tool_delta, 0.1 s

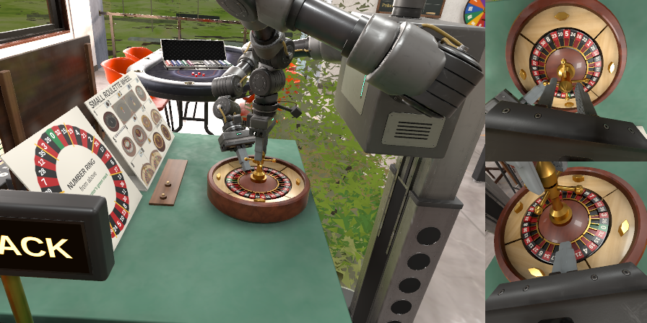R 44 498 955, 35 67 -66, -88 0 -47, 0. L 78 415 888, 0 100 0, -32 0 -95, 35. Base. Camera 557, 3 45 89, 100 -6 0

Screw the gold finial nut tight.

R499500500500500500500 L500499500500500452500 B500500500
